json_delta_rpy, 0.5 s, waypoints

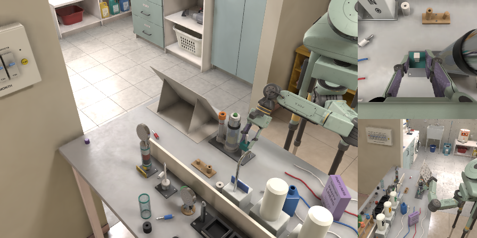R 643 -196 973, 57 -10 -81, -18 -98 -1, 35. Base. Camera 1626 188 1944, -61 -47 -64, -60 80 -1

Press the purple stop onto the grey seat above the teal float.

{"arm": {"position": {"x": -0.1, "y": 0.1, "z": 0.7}, "rotation": {"roll": 0.1, "pitch": 0.2, "yaw": 0.0}, "grip": 0.38}, "base": {"forward": 0.2, "left": -0.2, "turn_left": 0.0}}
